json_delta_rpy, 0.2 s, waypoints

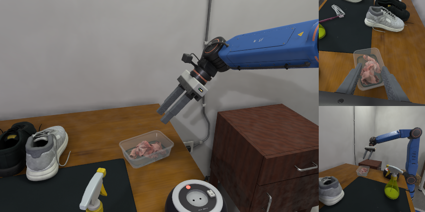R 560 -609 160, 67 -4 -74, -6 -100 -1, 54. Camera 772 84 562, -25 -86 -45, -96 27 1

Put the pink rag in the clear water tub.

{"arm": {"position": {"x": -5.4, "y": 0.3, "z": 6.9}, "rotation": {"roll": 0.1, "pitch": 0.0, "yaw": 0.0}}}
